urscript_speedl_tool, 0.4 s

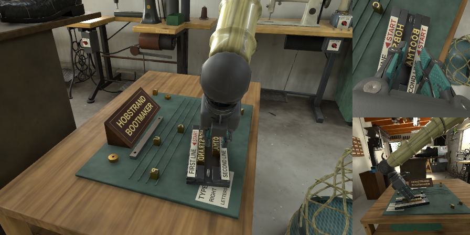R 101 351 510, 8 86 50, 99 0 -16, 29. Base. Camera 432, 0 50 86, 100 0 0

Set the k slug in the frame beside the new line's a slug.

speedl(in_tool([0.152, -0.089, 0.041, -0.70, 0.01, 1.19]), a=5)
rq_move(189)
set_base([0.000, 0.000, 0.000])
